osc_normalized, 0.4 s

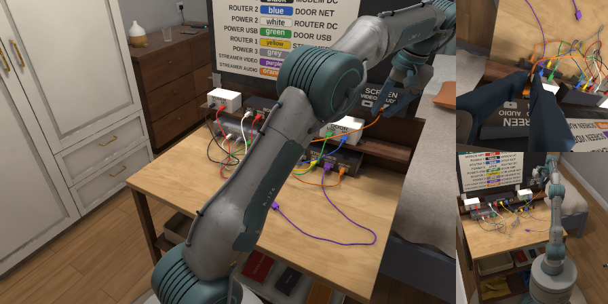R 625 -247 261, 9 25 -97, 6 97 25, 10. Base. Camera -209 -198 645, 74 37 -56, 42 -91 -5

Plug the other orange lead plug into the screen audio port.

[0.162, -0.071, -0.094, -0.004, -0.002, -0.082, 0.84, 0.000, 0.000, 0.000]
